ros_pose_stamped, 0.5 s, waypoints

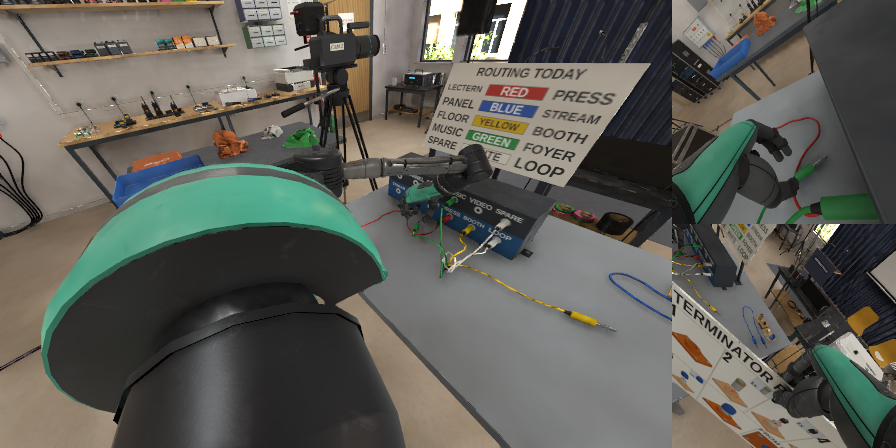R 582 -330 372, -6 0 -100, 71 70 -4, 0, tips 16 40 125, 21 53 126, 5 51 123, -12 49 122, -27 49 108. L 452 499 61, 4 2 -100, 53 -85 0, 30, tips 15 -24 124, 24 -69 125, 6 -69 125, -10 -41 65, -21 -39 60. Base. Head 69 37. Camera 72 81 480, 23 74 -63, 93 -36 -9
right_pose: {position: {x: 0.5821, y: -0.3302, z: 0.3723}, orientation: {x: -0.386, y: -0.922, z: 0.012, w: 0.029}}
right_gripper: {position: 0.0000}
right_thumb: {thumb_x: 0.0158, thumb_y: 0.0402, thumb_z: 0.1245}
right_index: {index_x: 0.0212, index_y: 0.0526, index_z: 0.1261}
right_middle: {middle_x: 0.0049, middle_y: 0.0512, middle_z: 0.1229}
right_ring: {ring_x: -0.0118, ring_y: 0.0491, ring_z: 0.1218}
right_little: {little_x: -0.0272, little_y: 0.0495, little_z: 0.1084}
left_pose: {position: {x: 0.4516, y: 0.4993, z: 0.0608}, orientation: {x: -0.960, y: -0.278, z: -0.020, w: 0.006}}
left_gripper: {position: 0.0301}
left_thumb: {thumb_x: 0.0149, thumb_y: -0.0243, thumb_z: 0.1242}
left_index: {index_x: 0.0237, index_y: -0.0694, index_z: 0.1251}
left_middle: {middle_x: 0.0059, middle_y: -0.0693, middle_z: 0.1251}
left_ring: {ring_x: -0.0098, ring_y: -0.0406, ring_z: 0.0655}
left_little: {little_x: -0.0209, little_y: -0.0388, little_z: 0.0598}
base: {forward: 0.0000, left: 0.0000, turn_left: 0.000}
head: {pan: 1.204, tilt: 0.652}

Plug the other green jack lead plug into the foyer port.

right_pose: {position: {x: 0.5818, y: -0.3300, z: 0.3733}, orientation: {x: -0.386, y: -0.922, z: 0.012, w: 0.029}}
right_thumb: {thumb_x: 0.0162, thumb_y: 0.0729, thumb_z: 0.1076}
right_index: {index_x: 0.0187, index_y: 0.0285, index_z: 0.1140}
right_middle: {middle_x: 0.0046, middle_y: 0.0433, middle_z: 0.1183}
right_ring: {ring_x: -0.0116, ring_y: 0.0454, ring_z: 0.1195}
left_pose: {position: {x: 0.4419, y: 0.4884, z: 0.0663}, orientation: {x: -0.945, y: -0.326, z: -0.019, w: 0.006}}
left_gripper: {position: 0.0302}
left_thumb: {thumb_x: 0.0150, thumb_y: -0.0241, thumb_z: 0.1243}
left_index: {index_x: 0.0237, index_y: -0.0695, index_z: 0.1251}
left_middle: {middle_x: 0.0059, middle_y: -0.0694, middle_z: 0.1250}
left_ring: {ring_x: -0.0099, ring_y: -0.0407, ring_z: 0.0656}
left_little: {little_x: -0.0206, little_y: -0.0386, little_z: 0.0598}
base: {forward: 0.0001, left: 0.0000, turn_left: 0.000}
head: {pan: 1.203, tilt: 0.651}
